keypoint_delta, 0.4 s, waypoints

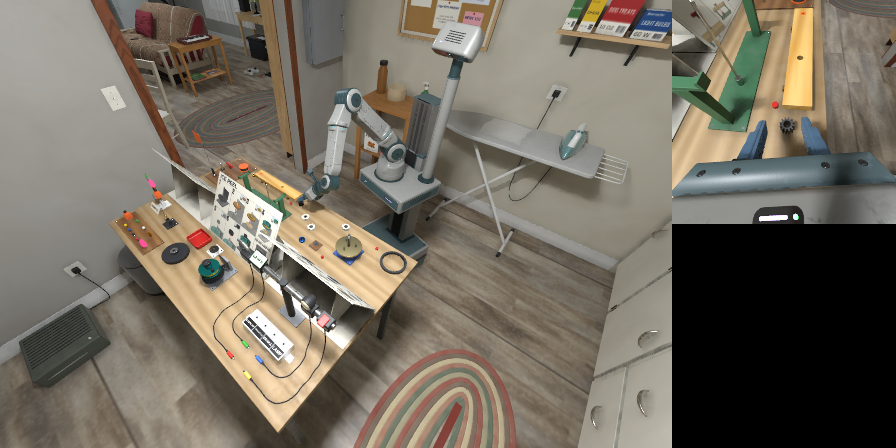R -171 916 1080, -63 67 38, 52 0 85, 46. Base. Camera 1811, -1 72 69, 100 1 0

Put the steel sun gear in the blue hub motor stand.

R475552509504499518514499511 B500500500
